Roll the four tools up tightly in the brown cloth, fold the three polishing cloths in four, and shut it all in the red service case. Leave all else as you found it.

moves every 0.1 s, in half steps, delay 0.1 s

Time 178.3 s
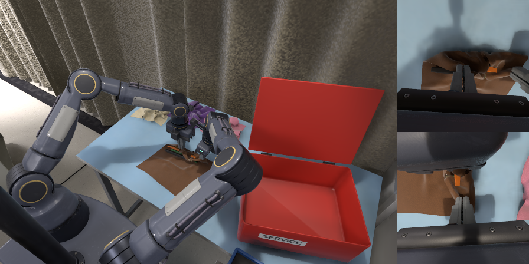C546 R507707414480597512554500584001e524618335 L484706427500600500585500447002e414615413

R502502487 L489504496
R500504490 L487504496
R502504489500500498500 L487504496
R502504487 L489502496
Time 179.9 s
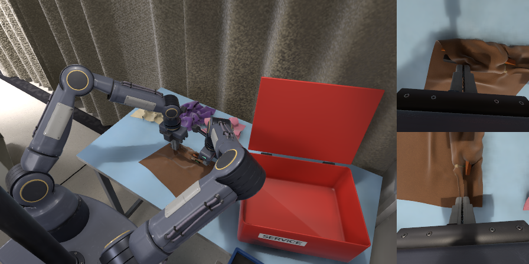C546 R510708409482598511553500585001e524616332 L478708427502600500584498446002e409613414

L496500503
hold
hold
R500500500499500496500 L498498500501498504500
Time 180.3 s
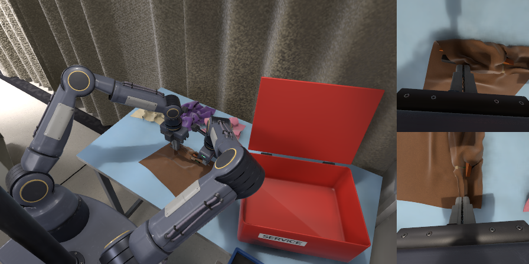C546 R510708409483598511553500585001e524616332 L479708428501600500584499446002e409613414

R498502500500500498500 L504498499
R494504503502500500500 L510498498
R493504505502502502500 L514498498
R491504506503502504500 L518498497
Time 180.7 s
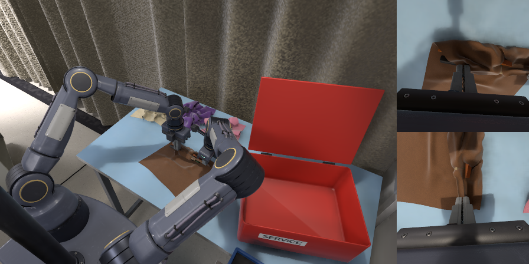C546 R509709410483598511554499584001e524617333 L481708427499600500585501447002e412614413

R493502505503500504500 L518498497502500502500
R495502505503500504500 L516498501
R499502504 L515498505
R501502504502500502500 L516498509
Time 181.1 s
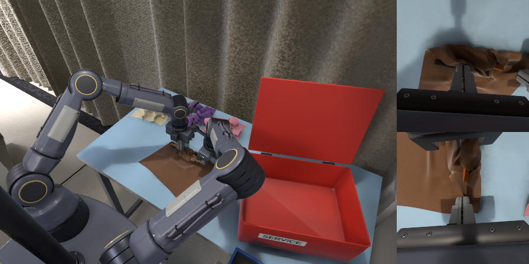C546 R508710411481597513554499584001e525618333 L484708428498600501585502447002e415616413

R503502504 L516498511
R502500502502500502500 L514496512
R502500502501500504500 L514498512
R500500502 L512500512
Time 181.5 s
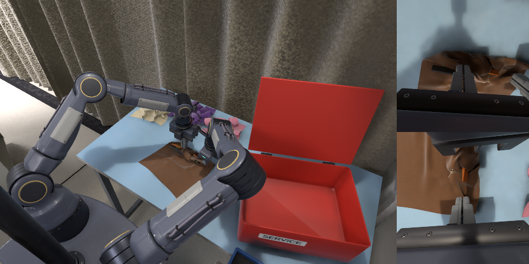C546 R509711412479597514554499584001e526619333 L488707430499600501585502447002e418618413

R500500502 L512504510
L510508510
L508512509
L505510507
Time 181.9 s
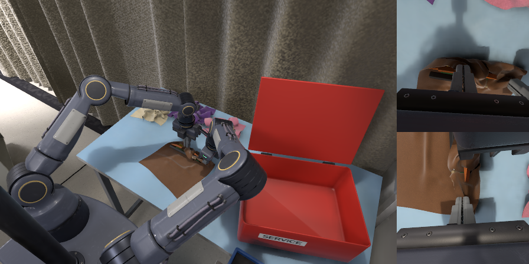C546 R510711412478597514554500584001e526620333 L490709433498600501585502447002e421622413

L503508506
hold
hold
L498498500
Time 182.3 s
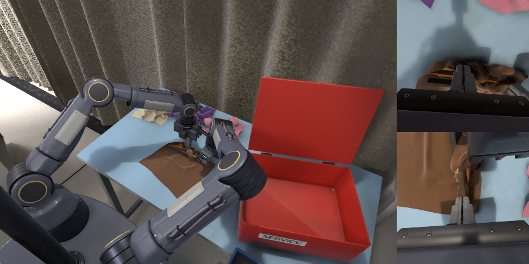C546 R510711412478597514554500584001e526620333 L491710434499600501585502447002e421623413

hold
L498498498500500500522
hold
hold
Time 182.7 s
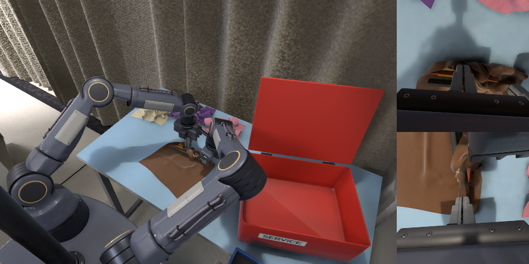C546 R510711412478597514554500584001e526620333 L491710434498600501585502447002e421623413

hold
hold
hold
hold
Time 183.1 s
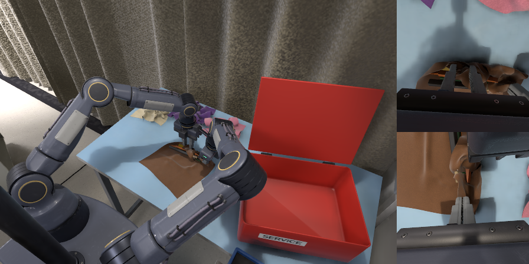C546 R510711412478597514554500584001e526620333 L491710434498600501585502447023e421623413

hold
L498492500500500498500
L496484501
L494474501500502498500
L492468501500504498500
L492470499498512498500
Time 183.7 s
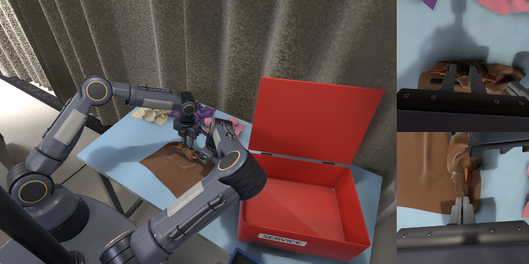C546 R510711412478597514554500584001e526620333 L491707434500600501584501446024e419620413

L489478498500522498500
L489486498499530496500
L489492498499534496500
L489494498500536498500
